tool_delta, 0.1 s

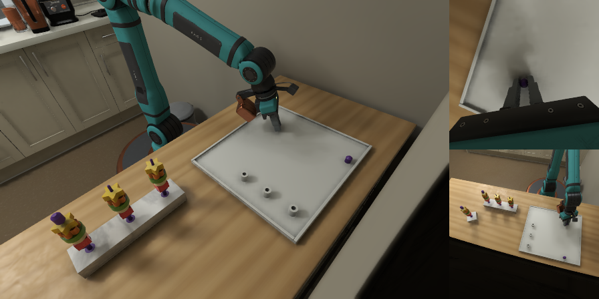R 151 515 639, 33 94 -6, -19 0 -98, 17. Camera 540, -4 70 72, 100 6 0

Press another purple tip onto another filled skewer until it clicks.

R498511480500500500483
